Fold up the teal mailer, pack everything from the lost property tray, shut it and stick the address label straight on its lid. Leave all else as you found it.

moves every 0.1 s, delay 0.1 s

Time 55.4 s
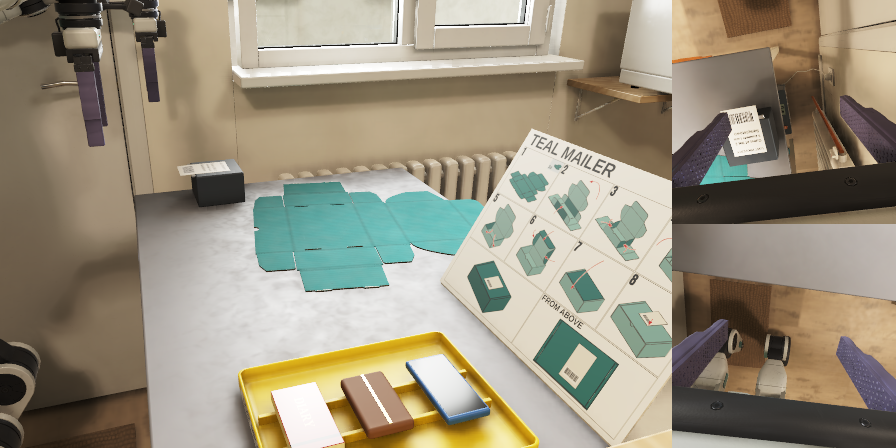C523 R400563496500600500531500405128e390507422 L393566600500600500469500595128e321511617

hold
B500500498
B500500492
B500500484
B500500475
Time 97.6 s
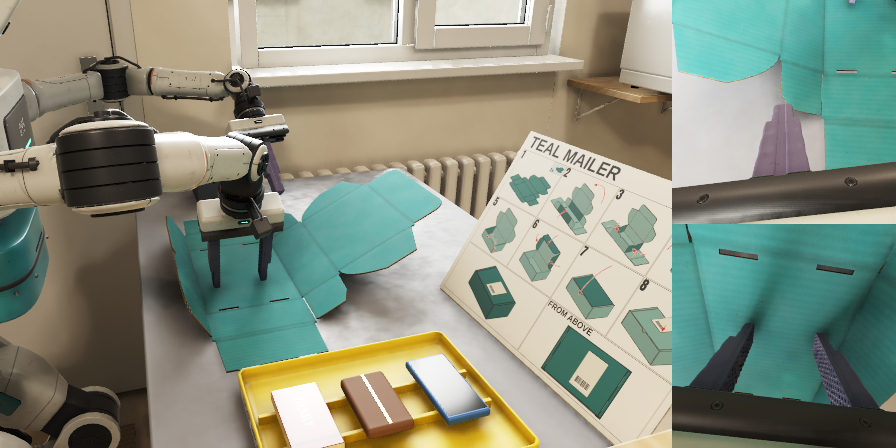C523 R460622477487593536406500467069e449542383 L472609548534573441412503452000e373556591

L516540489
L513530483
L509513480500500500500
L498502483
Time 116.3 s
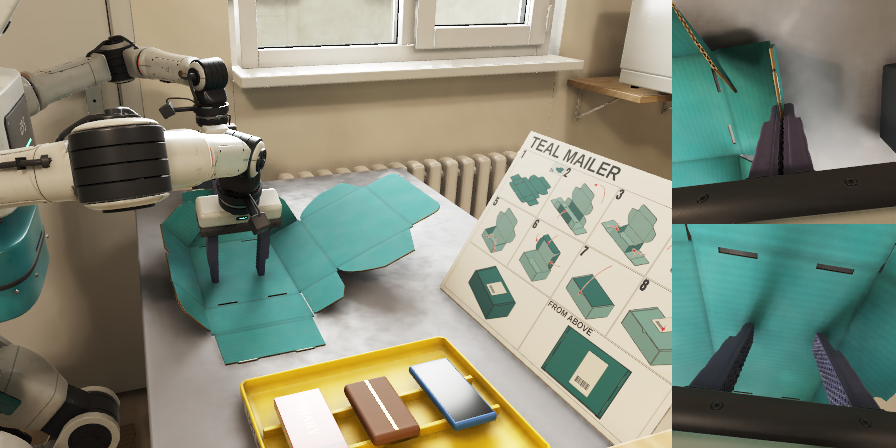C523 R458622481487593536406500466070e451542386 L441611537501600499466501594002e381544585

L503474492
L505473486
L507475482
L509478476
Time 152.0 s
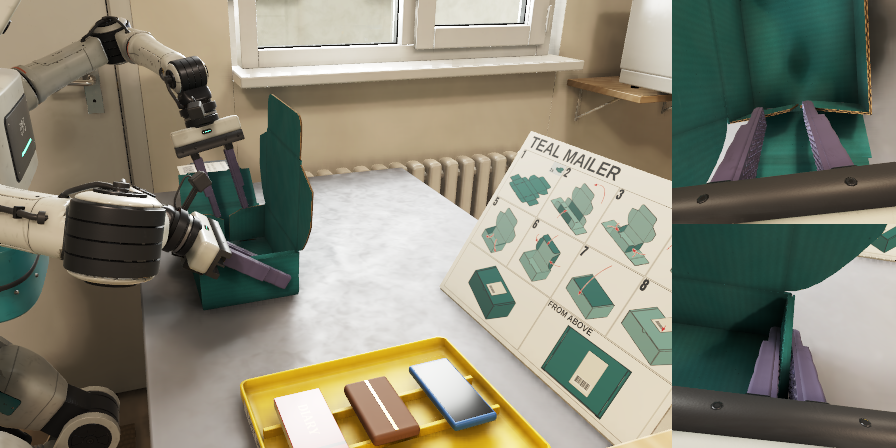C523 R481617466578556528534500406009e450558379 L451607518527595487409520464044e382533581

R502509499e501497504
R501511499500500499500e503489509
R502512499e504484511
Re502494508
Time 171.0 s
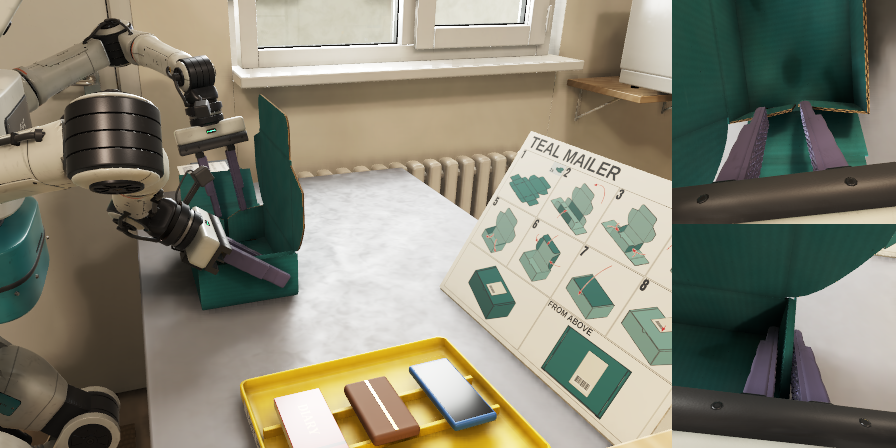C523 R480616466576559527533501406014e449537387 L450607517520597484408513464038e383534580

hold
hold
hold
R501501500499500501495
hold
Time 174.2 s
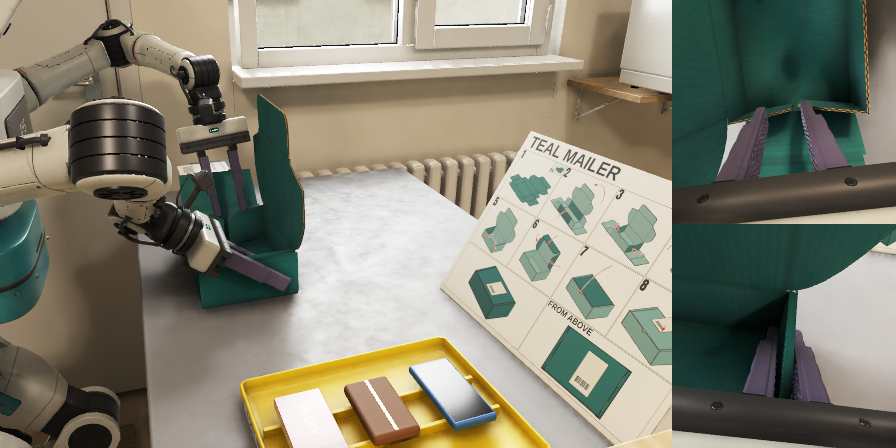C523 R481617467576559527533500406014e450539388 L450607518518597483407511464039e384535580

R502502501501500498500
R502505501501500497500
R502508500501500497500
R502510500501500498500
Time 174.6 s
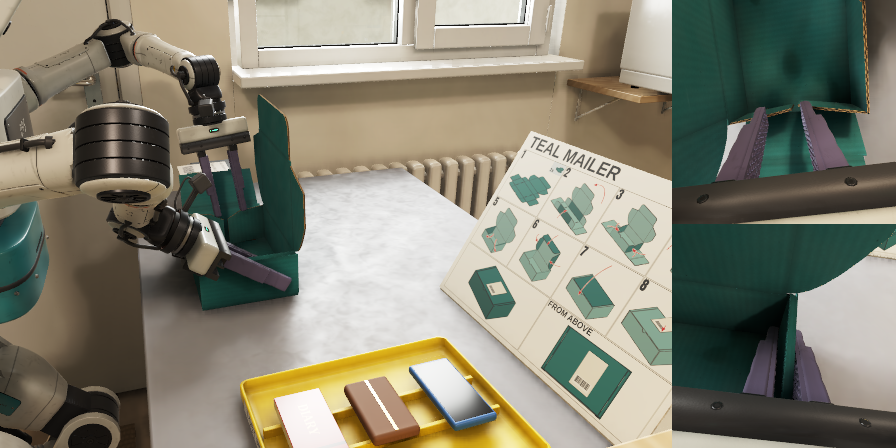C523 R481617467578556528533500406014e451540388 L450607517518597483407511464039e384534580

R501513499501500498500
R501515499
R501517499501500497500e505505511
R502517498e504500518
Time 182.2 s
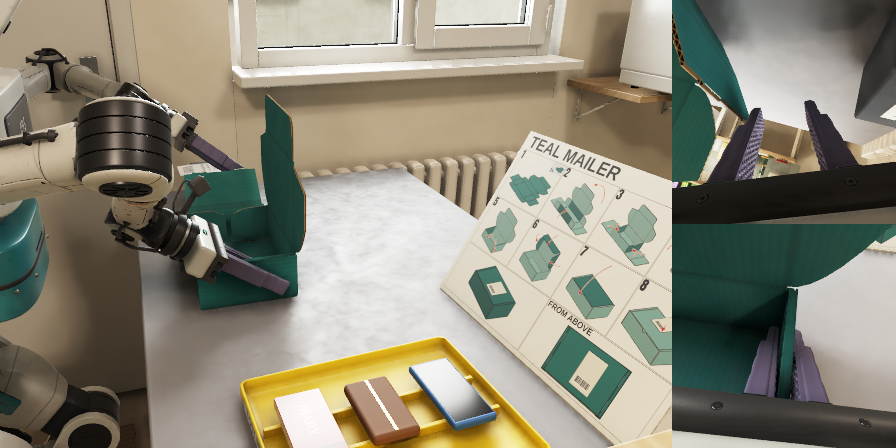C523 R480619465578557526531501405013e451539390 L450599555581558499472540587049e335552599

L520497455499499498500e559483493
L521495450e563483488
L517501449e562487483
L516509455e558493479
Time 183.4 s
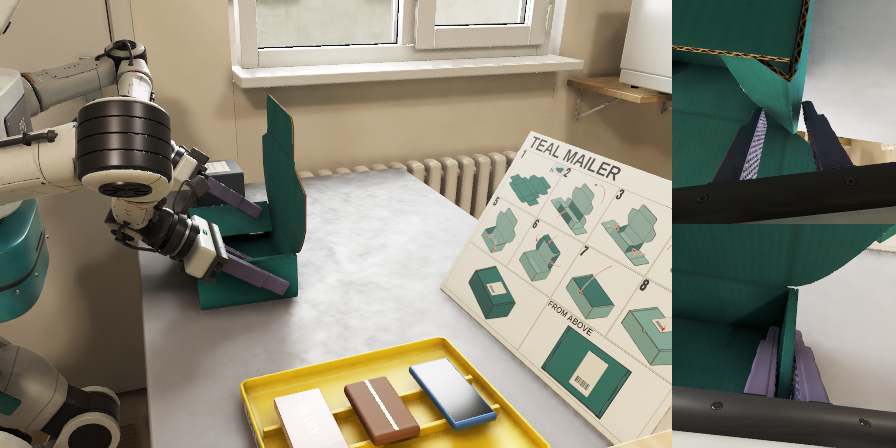C523 R480619465578557525530501405013e451539390 L463609518580559511470524592043e389544579

L500516502518500507494
L499510503518500505500
L498505505517500503481
L498503503510500502500
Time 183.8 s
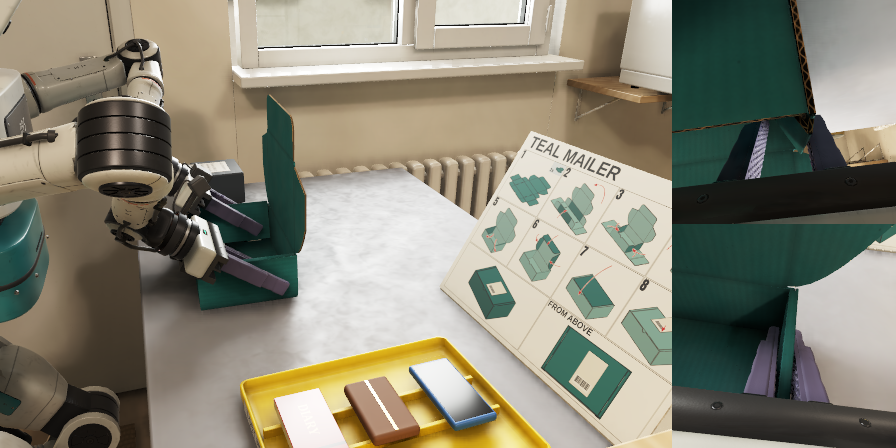C523 R480619465578557525530501405013e451539390 L462615519575560527469496595037e399543567

L501503499503499500490
L501502500499498499490
L500501502497498498490
L499502503496498498490
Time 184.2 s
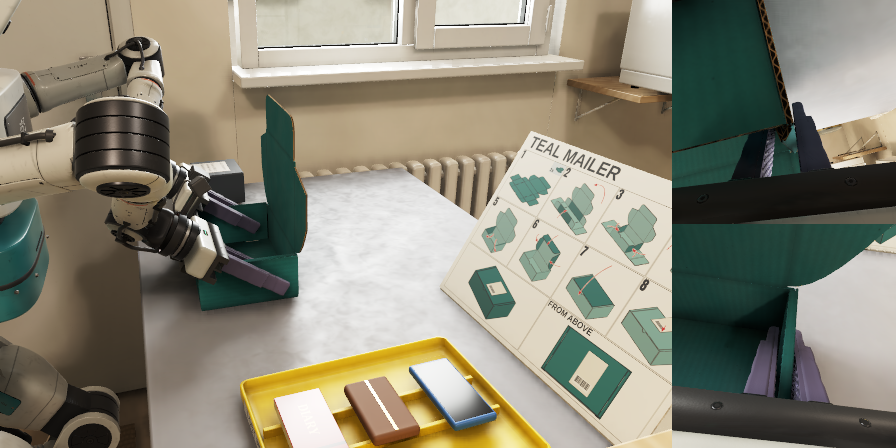C523 R481619465578557526531501405013e451539389 L462615521575559530470490595020e399542567

L500502504496498498500
L501503503497498499500
L501503503498498499494
hold
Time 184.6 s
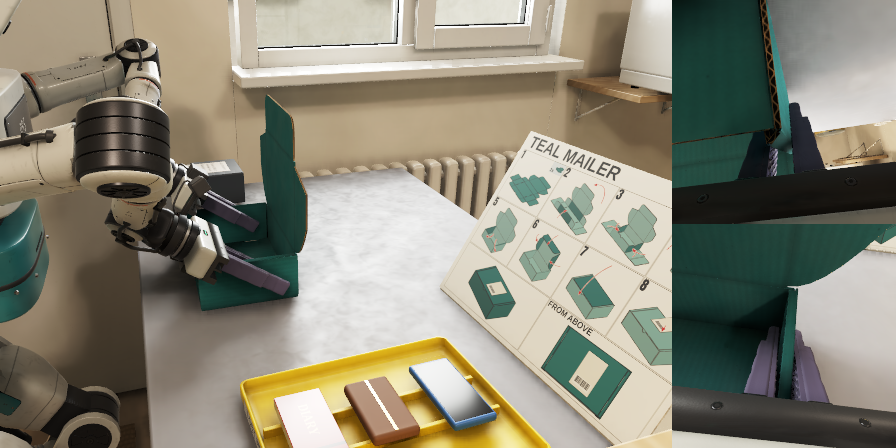C523 R480619465578557526531501405013e451539389 L461615521577559525470499595014e397543571

L501502502500499500500
L502505503500499499500
L503507503501499497500
L504510503
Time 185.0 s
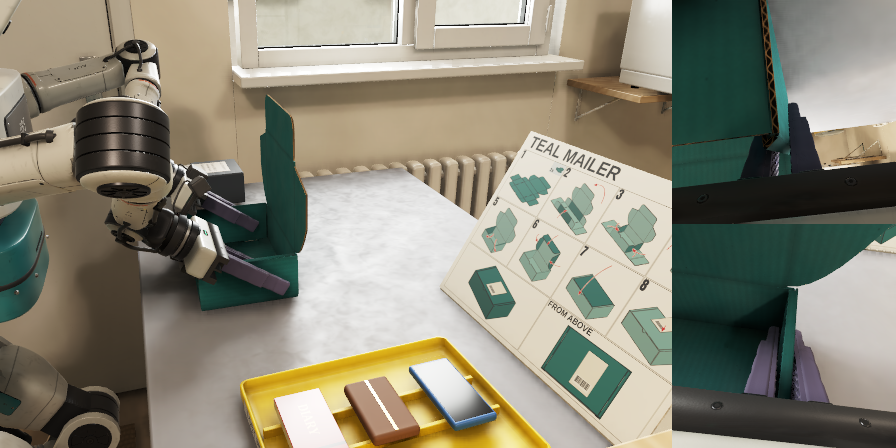C523 R480619465578557526531501405013e451539389 L461615521578558524470501595011e396544571

L504512503501499499500
L503514503
L502514502500500500500
L502515502500500500500
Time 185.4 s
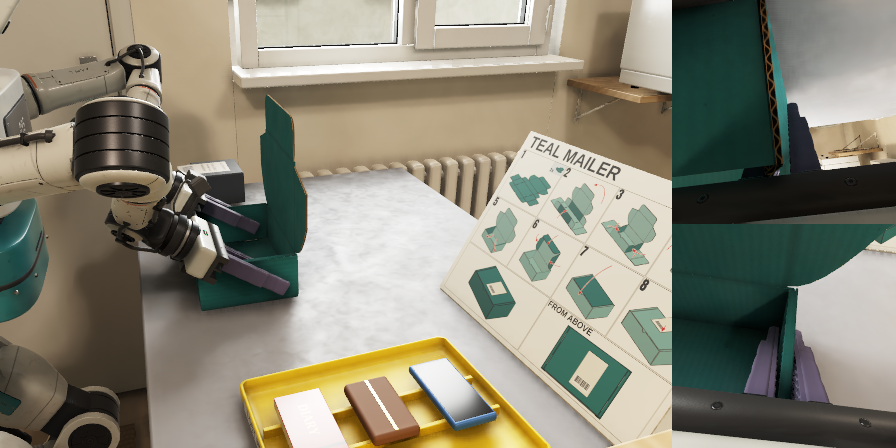C523 R480619465578557526531501405013e451539389 L462616521580554526469500595010e398546570

L502517503500500499500
L502518503500500499496
L502518503501500498509
hold
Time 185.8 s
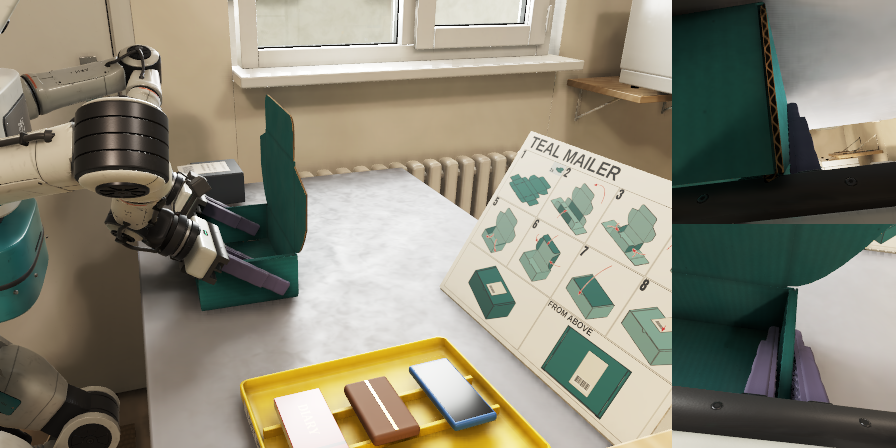C523 R480619465578557526531501405013e451539389 L461618522579556525469501595010e397547571

hold
hold
hold
L503512503
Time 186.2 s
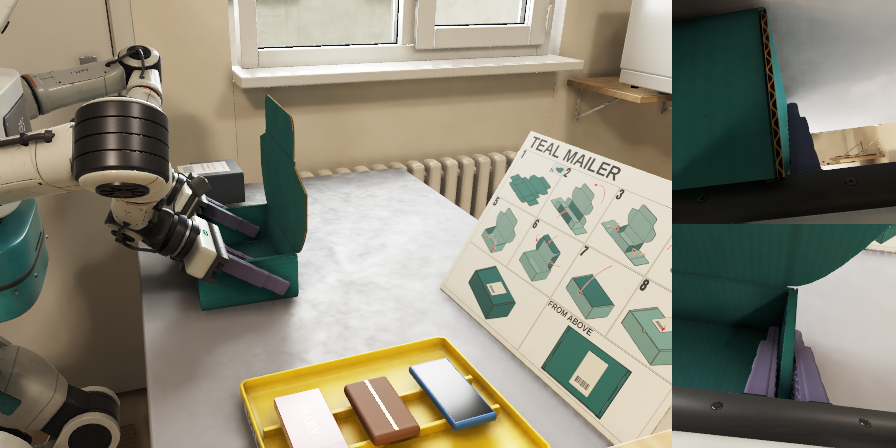C523 R480619465578557526531501405013e451539389 L461619521578557525469500595010e397547571

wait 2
R501504499500500497517 L503506503501500496520
R501500499500500498500 L503500503501500498500
R500495499500500499500 L503493503501499498500
R499489499499500502500 L501486502500499500500
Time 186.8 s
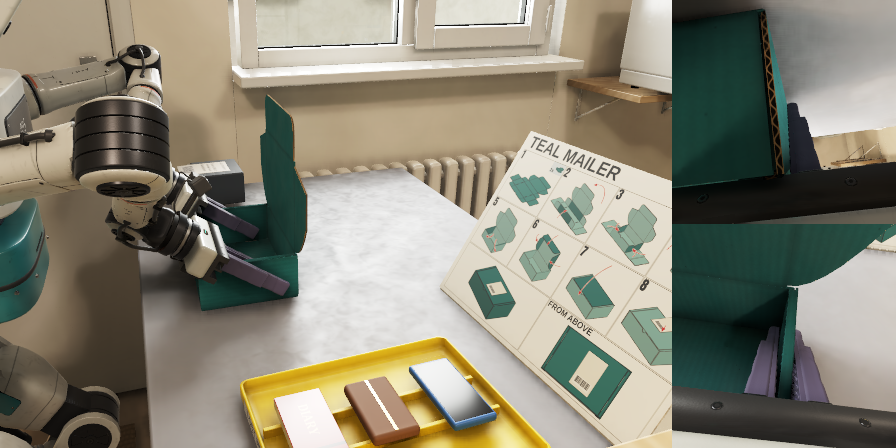C523 R480619465577558526531501405012e450538389 L461619521577559525469500595010e397546571

R495481498497500507500 L495480499498500506500
R491475496495501512506 L490475497496500512505
R488469491494502518500e483479475 L487470497494500516500
R486464487494503522500e484492469 L486467498493499519500
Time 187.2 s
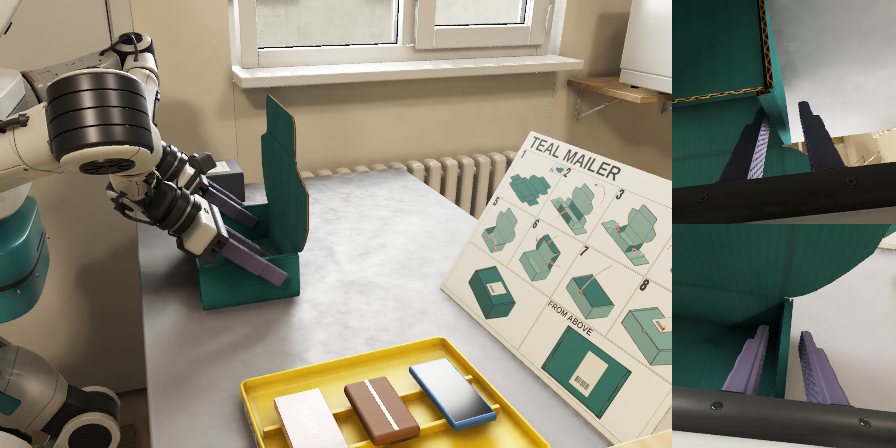C523 R478611464571567522531500405036e446529385 L459611521571567523469500595035e393539573

R488467477498508522511e485499469 L486469499492496517500
R496477458503520518500e484505465 L487476504490488512500
R503486442505529514510e480509461 L489482510489480509500
R506490436506532513500e478513462 L490485512489476507500
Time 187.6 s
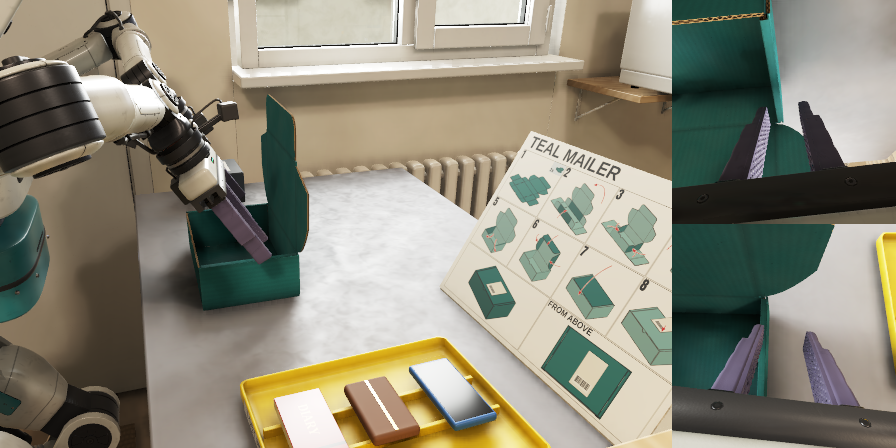C523 R474597452550586512515505401047e439528370 L453598522551584519460504592035e386529576

R508493437505532512509e479515465 L490486514489475506500
R511497440505530512500e481515472 L490487515490475505500
R514503445505529511508e484515478 L490488515490475505500
R516506450504527510500e489513485 L490488515489475506500
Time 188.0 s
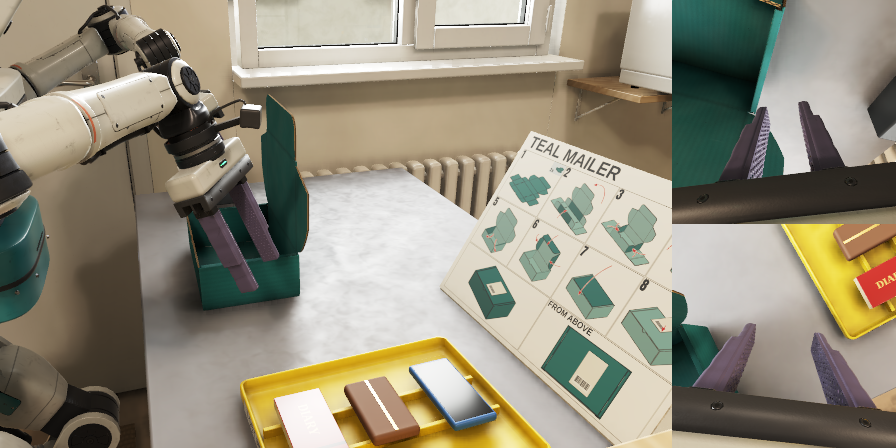C523 R477594425535594500467512406066e429535354 L448591528535592519429512569035e383527577

R518509454503526510508e493511490 L490487515489476506500
R519510455503525510500e496509493 L490486514490476505500e491496504
R519510455504525509508e497508495 L490487513490475505500e491496504
R518509456504525509500 L490487513489475506500e491498505
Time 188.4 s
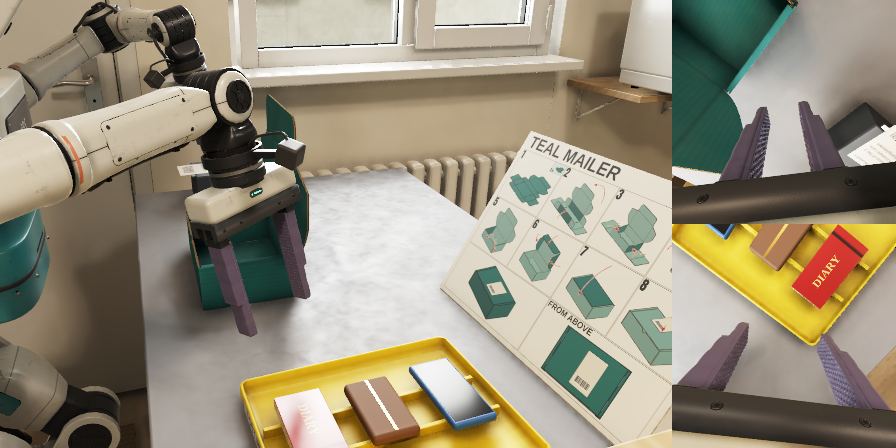C523 R485597404518598496432510428082e425540349 L444585534520597514408514536035e379526579

R518509457504524509508 L491487513489476506500
R519510458504524509500 L491486513489476506500
R516508466502520507500 L491486512490476505500
R508503483500510503500 L491486512490475505500
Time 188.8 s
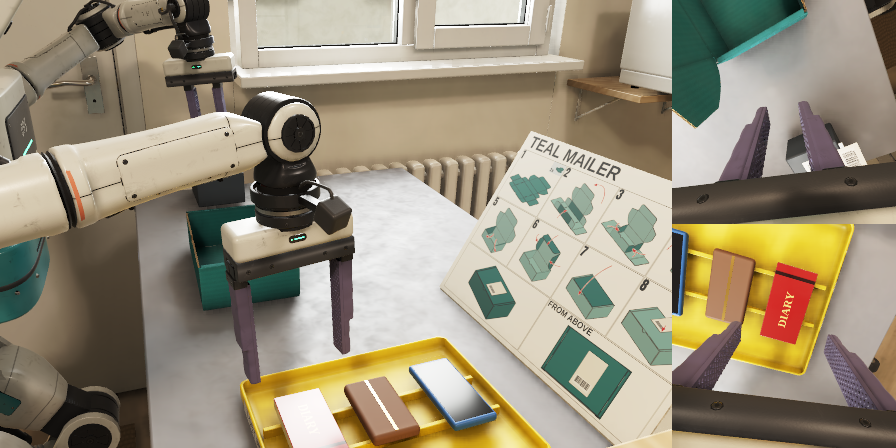C523 R493601385502600500409502459098e426542349 L440579540508600502400508496035e375526582

L493489510491480505500
L496494505
L499499501499498501500
hold
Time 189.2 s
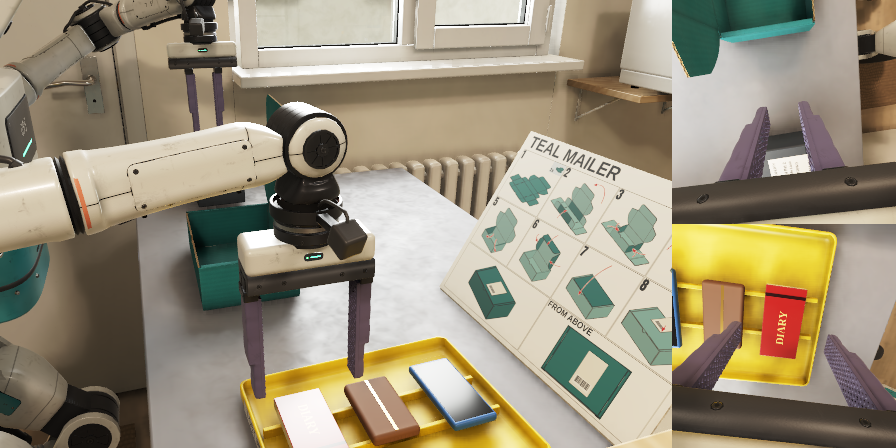C523 R495602381499600500406499467098e427542350 L437574544503600491405500469035e371526584

hold
hold
hold
R499500500
hold
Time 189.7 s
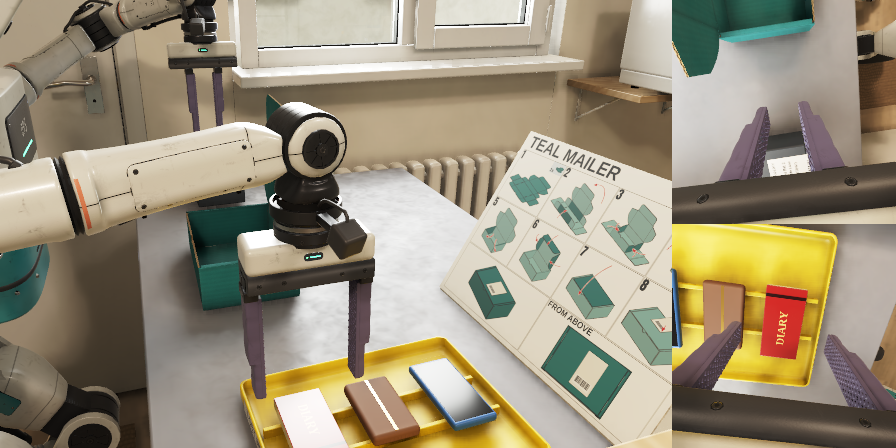C523 R495602381500600500406500467098e427542350 L437574544502600491405499469035e372526584

L499500499
hold
L500500500
R500502500500500500496
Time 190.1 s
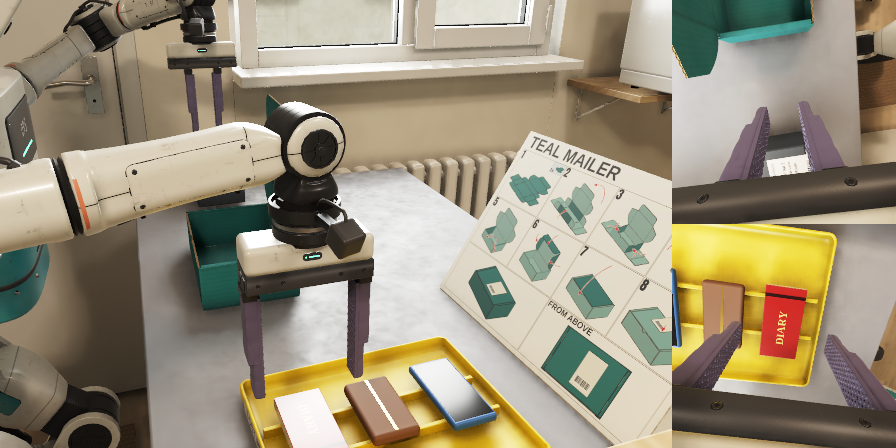C523 R494602381500600500406500467098e427542350 L436574543502600492405500469035e371526584

R500511501
R501521502
R501526502
R501525502
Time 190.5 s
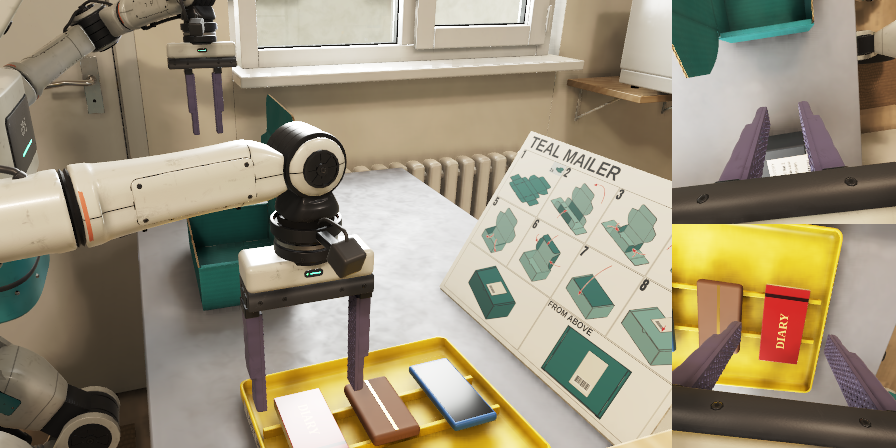C523 R495608381500600500406499467094e427544349 L436574543502600492405500469035e371526584

R500521501501500500496
R500517501
R500515500500500500496
R500514500
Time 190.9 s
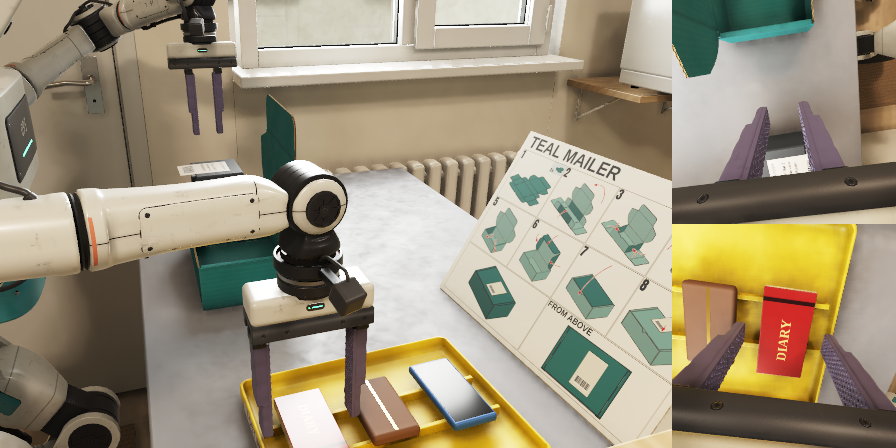C523 R495617382499600500406500467086e427546349 L436574543502600492405500469035e371527584

R500509500500500499496e500498500
R500503500e498497499
R501500501500500500496
R500500500
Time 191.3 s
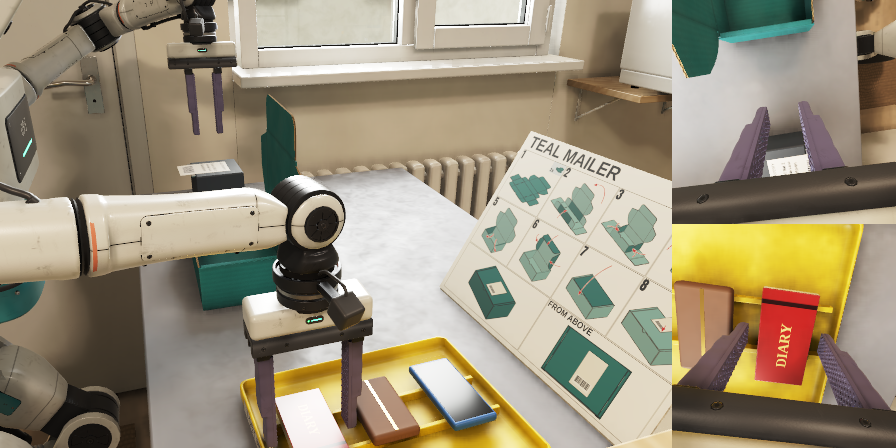C523 R495620382500600500406500467078e427546349 L436574543502600492405500469035e371526584

R500500500500500500496
hold
R500500500500500500496
hold
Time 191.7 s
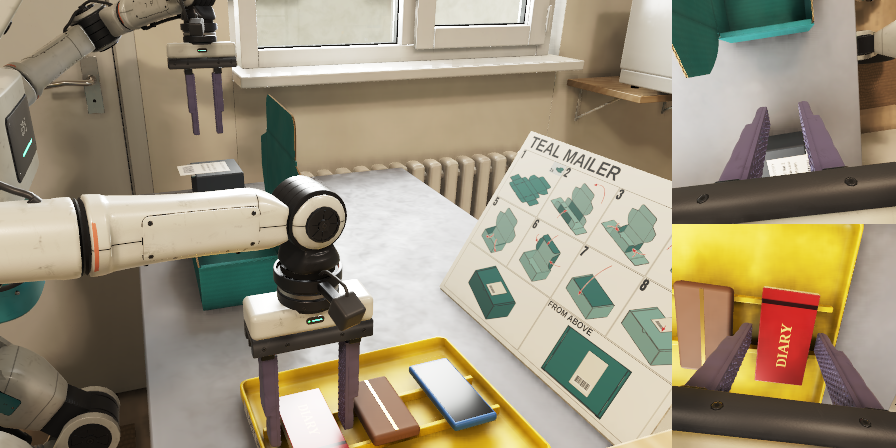C523 R495620382500600500406500467070e428546349 L436574543502600491405500469035e371527584

R500500500500500500496
hold
R500500499500500500496
hold
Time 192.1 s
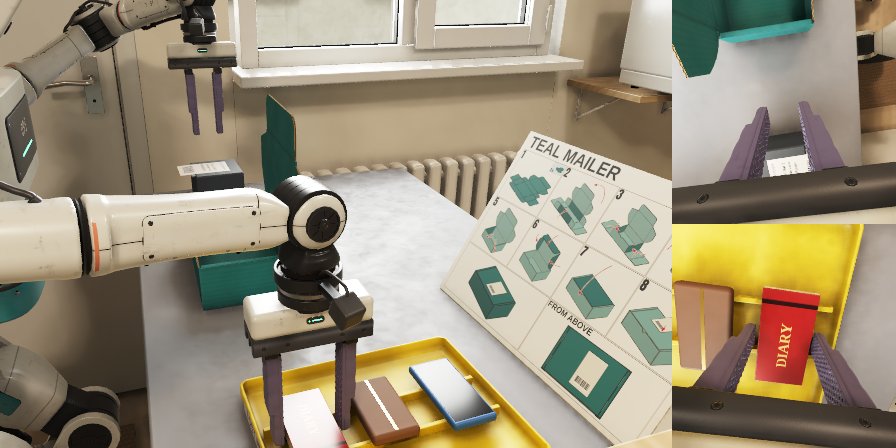C523 R495620382500600500406500467062e428546349 L436574543502600491405500469035e371526584

R500500500500500500496
hold
R500500500500500500496
hold
R500500500500500500496
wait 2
R500474500
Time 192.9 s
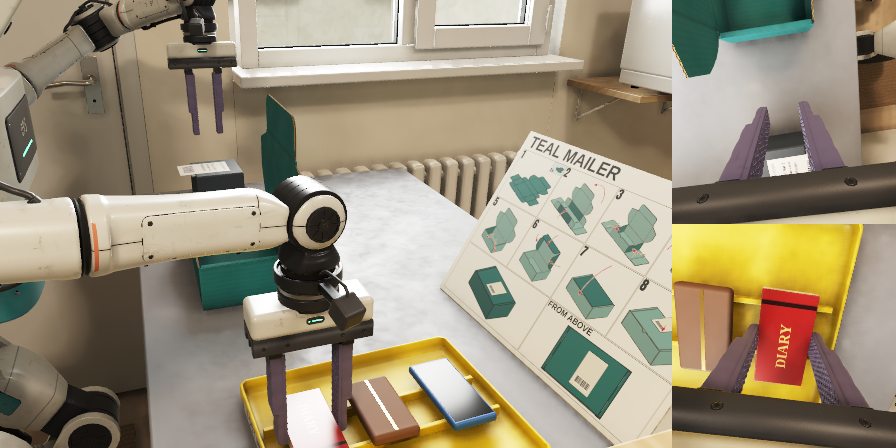C523 R495620382500600500406500467057e428546349 L436574543502600492405500469035e371526584

R499448502
R495440510
R490448521
R482466536e502484507
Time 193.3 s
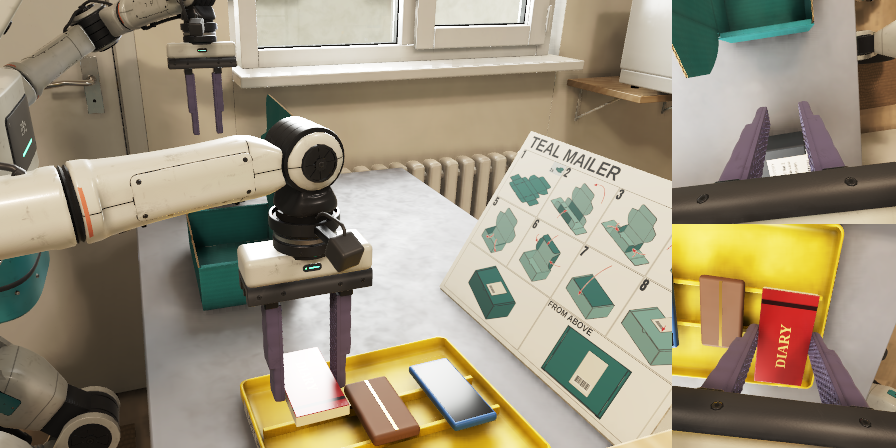C523 R494602384500600500406500467057e427542350 L436574543502600492405500469035e371526584

R476484548e504487508
R473495554500501500500e507490510
R472499556e509490513
R473500556e511488517
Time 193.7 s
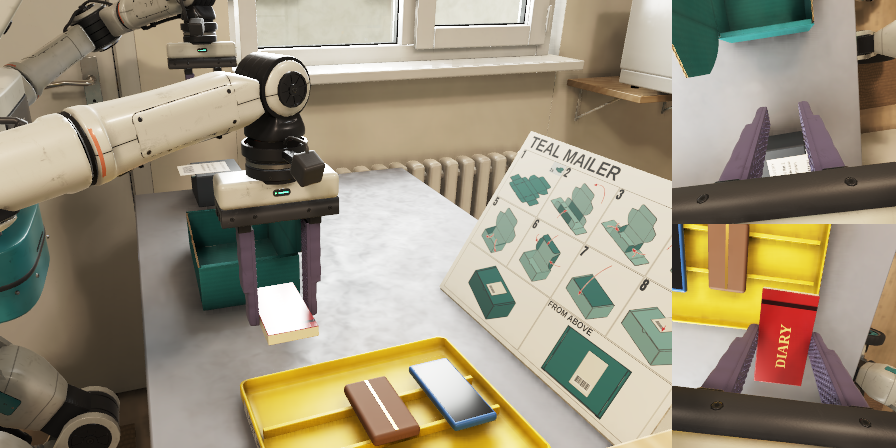C523 R484593403501600499405500468057e429536354 L436574543502600492405500469035e371526584

R474501556501501501500e514486522
R476501558e516484528
R479501559
R482500560
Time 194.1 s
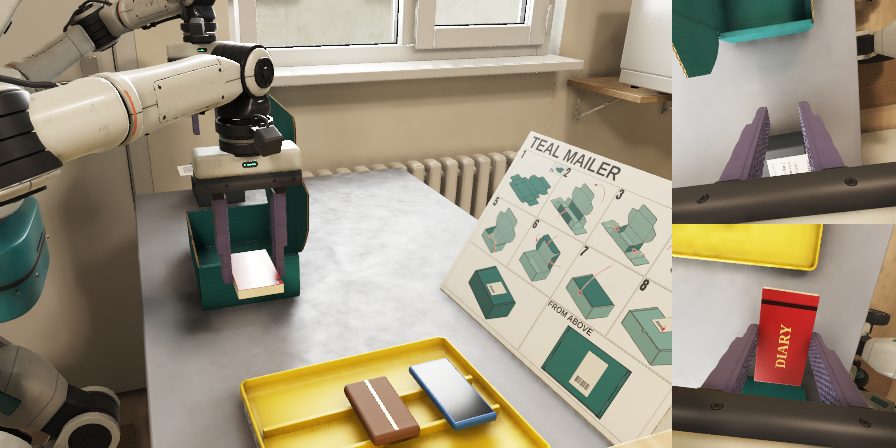C523 R473593428500600499405500469057e435530364 L436574543502600492405500469035e371526584

R483500560
R483500560502501500500e514486546
R483501560e511487548
R484504560e510492551
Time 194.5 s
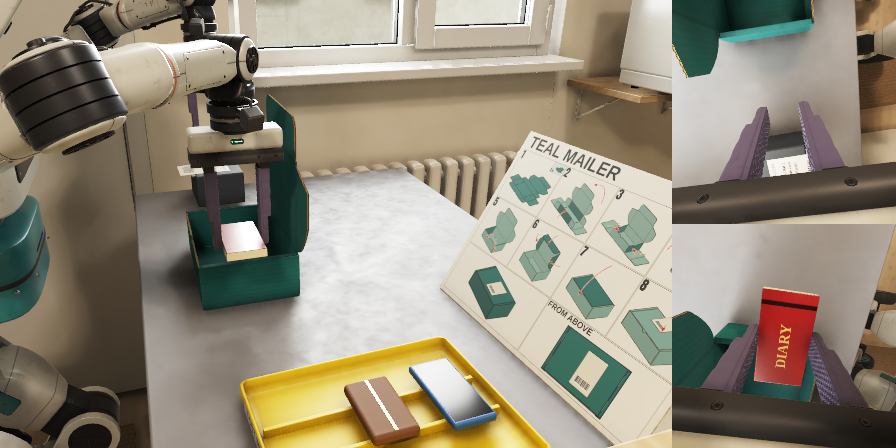C523 R465593454500600499405500469057e443524383 L437574543502600492405500469035e371526584

R485510557501501500500e508498550
R489528542e508508538
R493546526501500500500e510517524
R498553512e510521513
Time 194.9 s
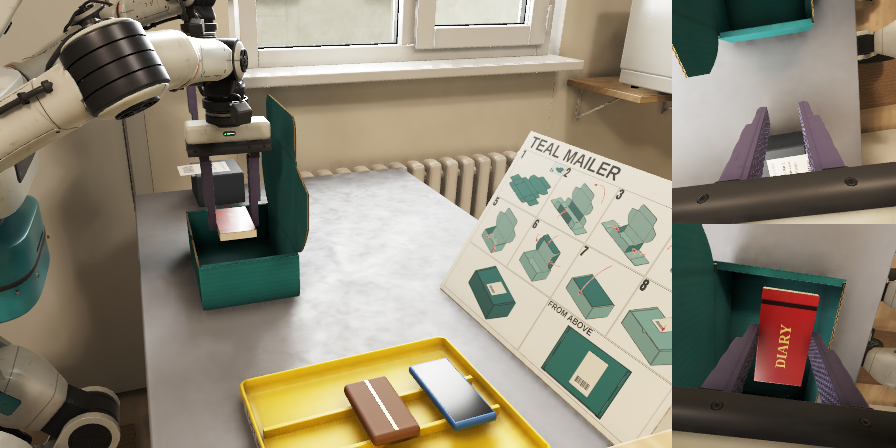C523 R459599477500600499404500471057e447523404 L436574544502600492405500469035e371527584

R500550503e509521506
R500539500e507518502
R501526500e504511502
R501513499
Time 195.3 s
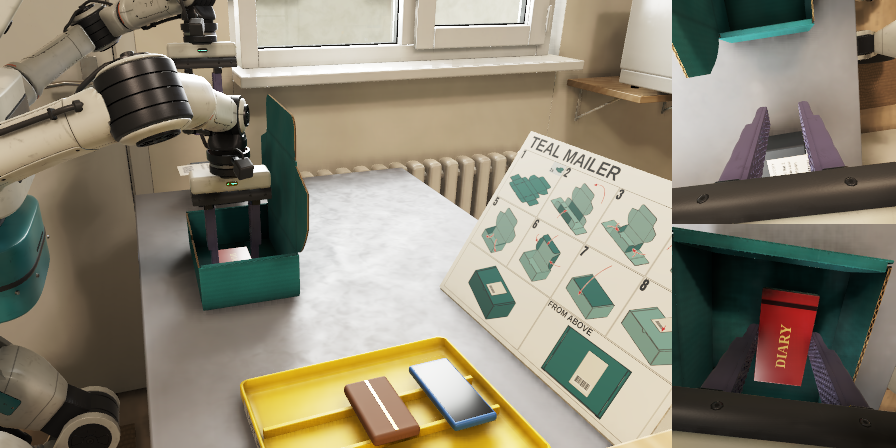C523 R458620480500600500404500470057e451531408 L437574543502600492405500469035e371526584

hold
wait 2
R500500500500500500520
hold
hold
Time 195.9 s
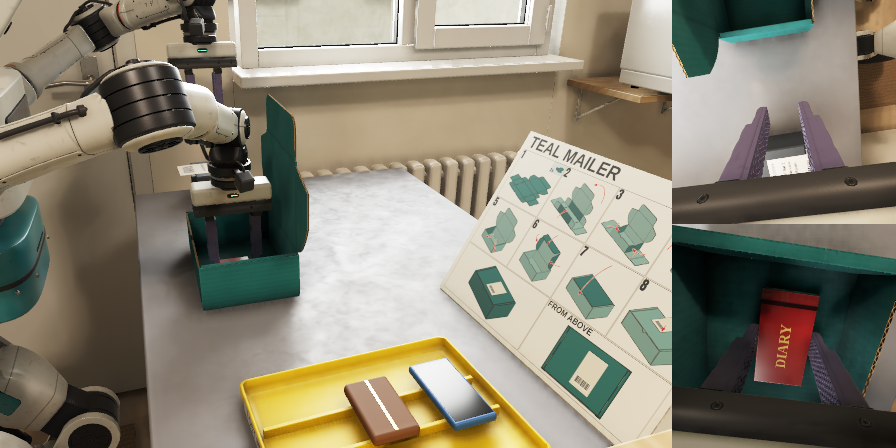C523 R458623480500600500404500470057e451533409 L436574543502600491405500469035e371526584

hold
hold
hold
R500499500
R500497500
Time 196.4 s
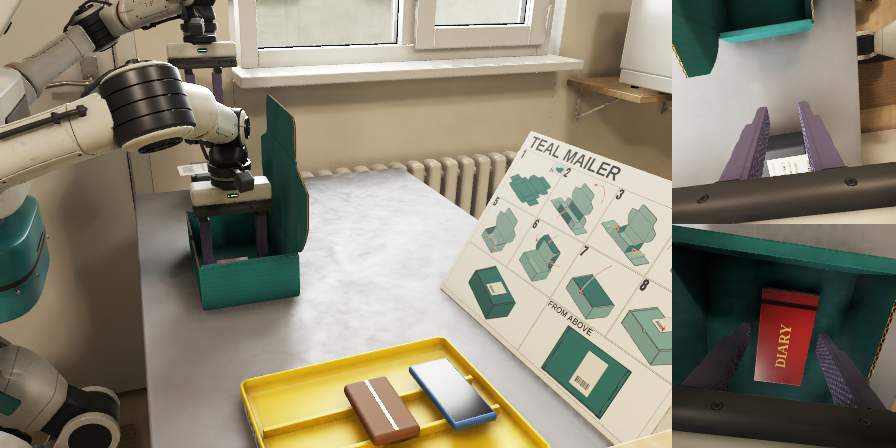C523 R458623480500600500404500470077e451533409 L436574543502600491405500469035e371526584

R500483500
R499460500
R498445497
R499442493
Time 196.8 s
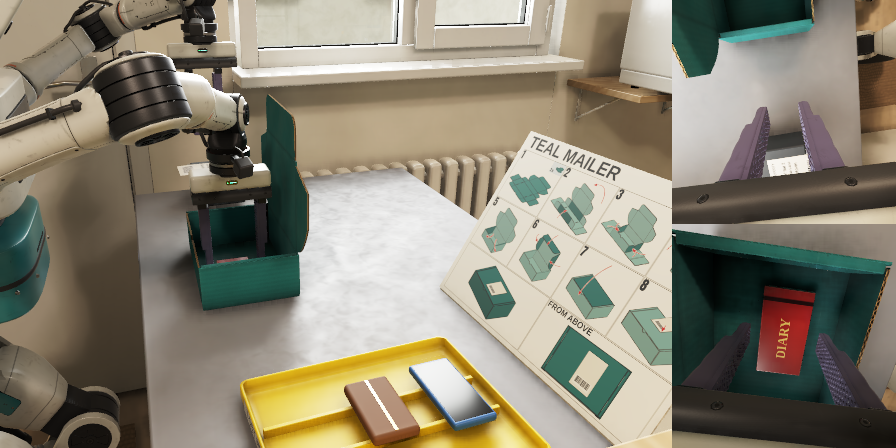C523 R458614480500600500404500470077e450529407 L437574543502600491405499469035e371526584

R503452481499500500503
R510468463497500499500e490485471
R515483449496500498504e490492463
R517494443495500497500e491500459
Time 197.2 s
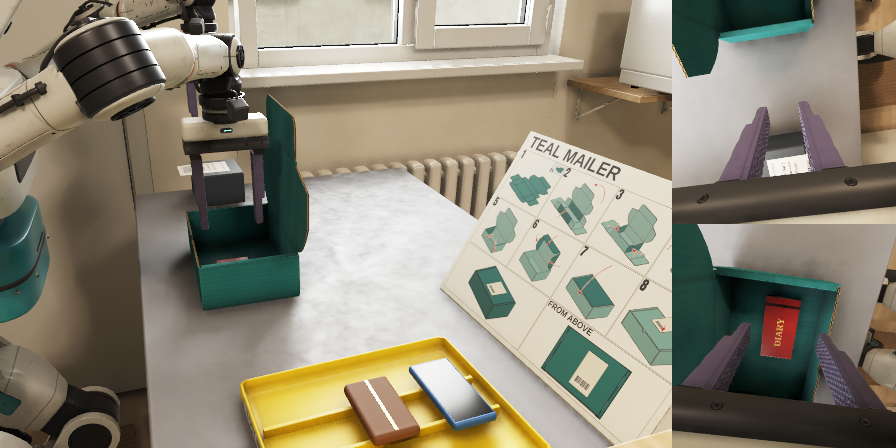C523 R460593471501600499405501470077e445521398 L436574544502600491405500469035e371526584

R517500442495500497506e491506459
R518502442495500498500e489508459
R518502441495500498500e487509461
R518502442495500497500e485510462
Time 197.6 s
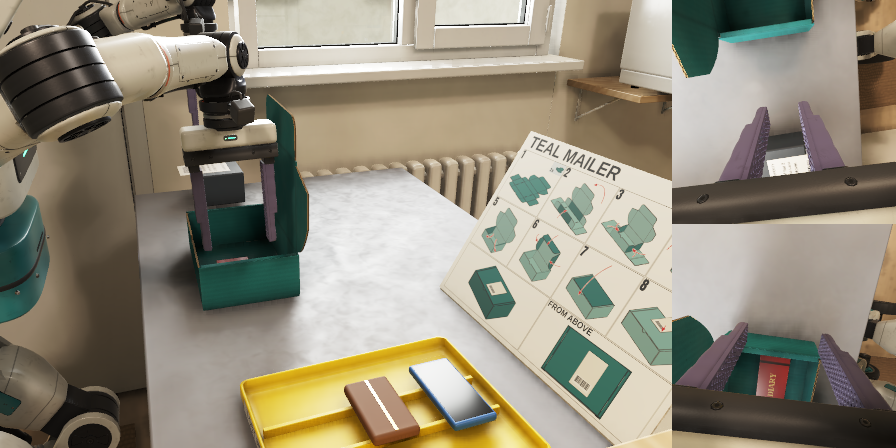C523 R467592445505600493405503470083e440523379 L436574543502600491405500469035e371527584

R519502443495500497504e485512465
R521502443495501497500e485514468
R527503449495500497500e489512478
R534504460495500497500
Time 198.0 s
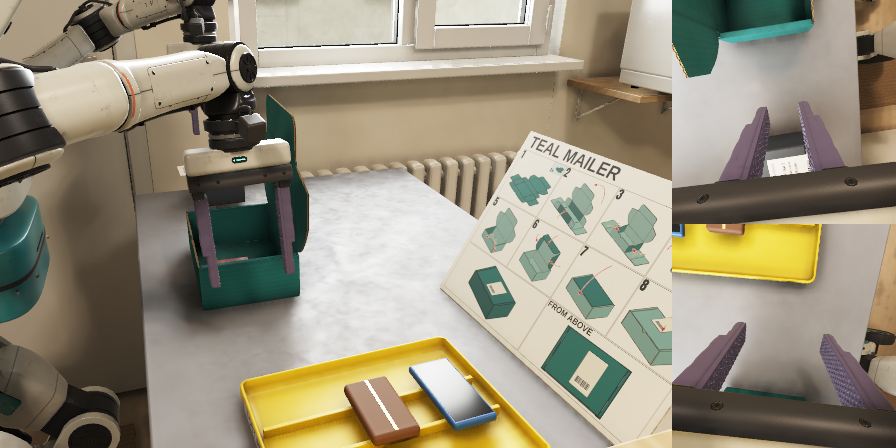C523 R475593420509599487405505470087e433528363 L436574543502600491405500469035e371526584

R541505472495500497504
R545506482496500497500
R546506487496500497500
R547506489496500497500
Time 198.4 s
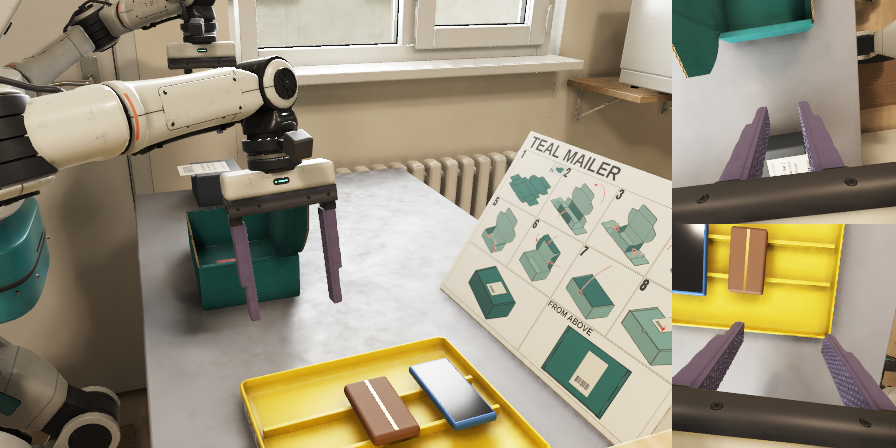C523 R492595406513597481405507470091e434531362 L436574543502600492405500469035e371527584

R547507490496500497503
R547507490497500497500e516501526
R547507490497500497500
R548506490497500496500
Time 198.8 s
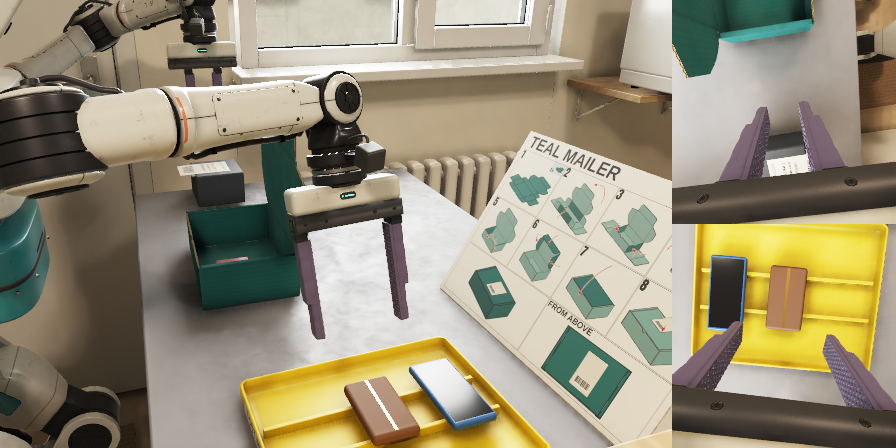C523 R512598401515596476405507470094e442532372 L437574543502600492405500469035e371527584

R546506491497500496504
R544506492497499497500
R538505494497499497500
R521503497
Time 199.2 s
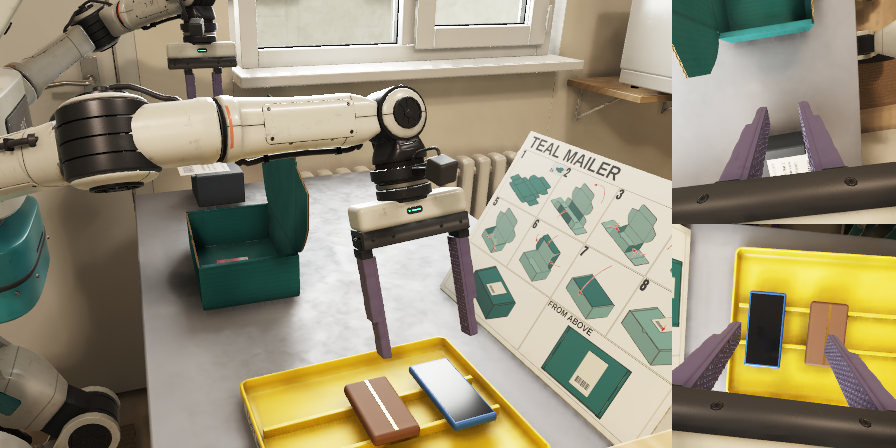C523 R532600396518595473405509469098e450537388 L436574543502600492405500469035e371527584

hold
hold
hold
hold
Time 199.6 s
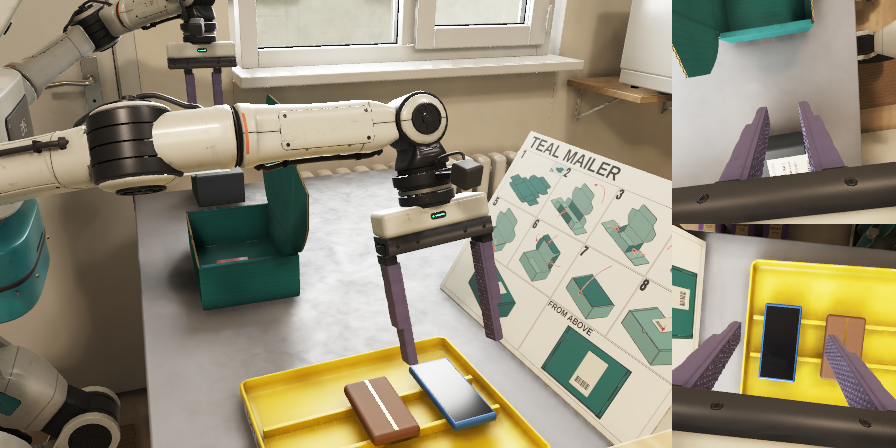C523 R537601395519594471405510469098e452540393 L436574543502600492405500469035e371527584

R502511504500499499496
R502523507500498500500
R502527506500498500500
R502524505500498500500
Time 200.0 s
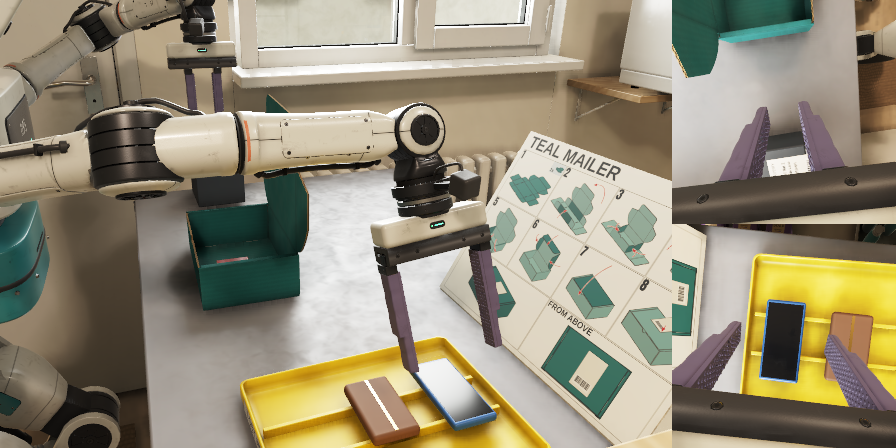C523 R537606396520594471406510467098e452542393 L436574543502600492405500469035e371527584

R501520503
R500517502500499500496
R500515501
R500514500500500500496
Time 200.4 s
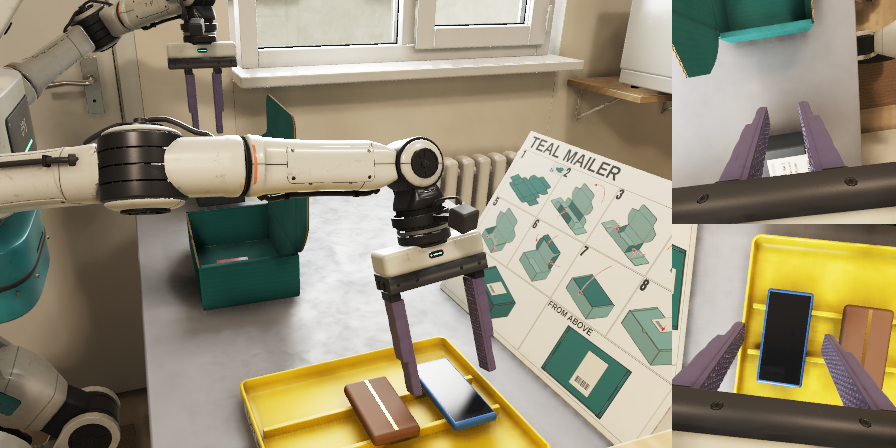C523 R538615398521594472407510466090e453546393 L437574543502600491405500469035e371527584

R501509500
R500502500500500500496
R500500500
R500500500500500500496
